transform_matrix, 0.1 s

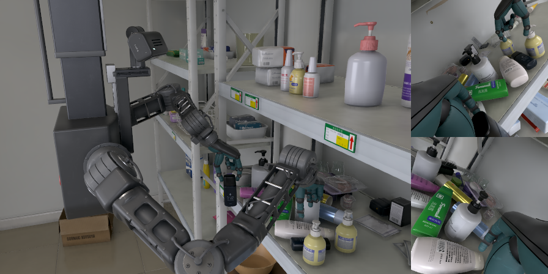R 571 -310 132, 7 4 -100, 82 57 8, 34, tips 15 13 124, 15 80 125, 6 44 74, -10 40 66. L 436 -53 146, 4 -4 -100, -93 35 -5, 23, tips 15 -20 124, 15 -72 126, 6 -45 66, -10 -42 59. Base. Camera 12 -1112 637, 29 91 -29, 95 -31 -2
right matrix: -0.575 0.815 0.068 0.571 0.818 0.573 0.042 -0.310 -0.005 0.080 -0.997 0.132; gripper: 0.034; thumb: 0.015 0.013 0.124; index: 0.015 0.080 0.125; middle: 0.006 0.044 0.074; ring: -0.010 0.040 0.066
left matrix: -0.355 -0.934 0.039 0.436 -0.934 0.354 -0.044 -0.053 0.027 -0.052 -0.998 0.146; gripper: 0.023; thumb: 0.015 -0.020 0.124; index: 0.015 -0.072 0.126; middle: 0.006 -0.045 0.066; ring: -0.010 -0.042 0.059
base: 0.000 0.000 0.000

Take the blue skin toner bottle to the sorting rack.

right matrix: -0.689 0.722 0.056 0.588 0.724 0.689 0.026 -0.299 -0.019 0.059 -0.998 0.119; index: 0.015 0.081 0.125
left matrix: -0.334 -0.942 0.022 0.404 -0.942 0.333 -0.031 -0.037 0.022 -0.031 -0.999 0.159; gripper: 0.008; thumb: 0.016 -0.027 0.123; index: 0.016 -0.066 0.125; middle: 0.006 -0.045 0.065
